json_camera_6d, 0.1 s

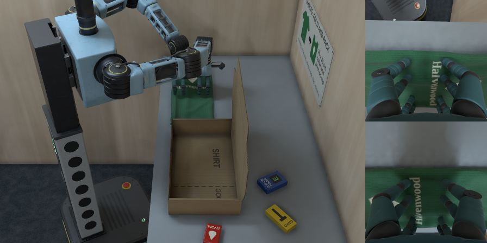R 93 -156 1994, 1 75 66, -1 66 -75, 59, tips 19 -38 131, 19 37 131, -19 37 131, -19 -37 131. L -15 -156 1995, 1 75 66, 1 -66 75, 58, tips 19 37 131, 19 -37 131, -19 -37 131, -19 37 131. Base. Camera 1222, -1 -75 -66
{"right": {"position": [0.093, -0.156, 1.994], "rotation": [1.000, -0.001, -0.014, -0.010, 0.658, -0.753], "gripper": 0.059, "thumb": [0.019, -0.038, 0.131], "index": [0.019, 0.037, 0.131], "middle": [-0.019, 0.037, 0.131], "ring": [-0.019, -0.037, 0.131]}, "left": {"position": [-0.015, -0.156, 1.995], "rotation": [-1.000, 0.004, 0.011, 0.006, -0.656, 0.755], "gripper": 0.058, "thumb": [0.019, 0.037, 0.131], "index": [0.019, -0.037, 0.131], "middle": [-0.019, -0.037, 0.131], "ring": [-0.019, 0.037, 0.131]}, "base": [0.000, 0.000, 0.000]}

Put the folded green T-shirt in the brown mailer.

{"right": {"position": [0.093, -0.154, 1.996], "rotation": [1.000, 0.000, -0.014, -0.011, 0.658, -0.753], "gripper": 0.059, "thumb": [0.019, -0.038, 0.131], "index": [0.019, 0.038, 0.131], "middle": [-0.019, 0.037, 0.131], "ring": [-0.019, -0.038, 0.131]}, "left": {"position": [-0.015, -0.153, 1.997], "rotation": [-1.000, 0.004, 0.011, 0.006, -0.656, 0.755], "gripper": 0.058, "thumb": [0.019, 0.037, 0.131], "index": [0.019, -0.037, 0.131], "middle": [-0.019, -0.038, 0.131], "ring": [-0.019, 0.037, 0.131]}, "base": [0.000, 0.000, 0.000]}
